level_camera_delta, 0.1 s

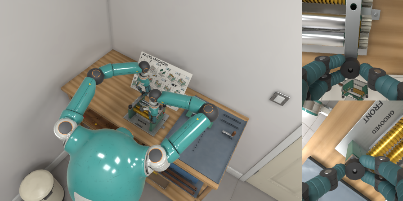R 78 1102 740, 0 100 0, -18 0 98, 16, tips 0 -16 145, 12 17 146, -12 17 146. L 12 1102 966, 1 100 0, -83 1 55, 16, tips 0 16 145, 12 -17 146, -12 -16 146. Base. Camera 1249, 5 78 63, 100 -6 0

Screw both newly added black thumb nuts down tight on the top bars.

R499500500501555501484t500524486i500481491m500479491 L501499500501556501484t500484493i500514495m500511496
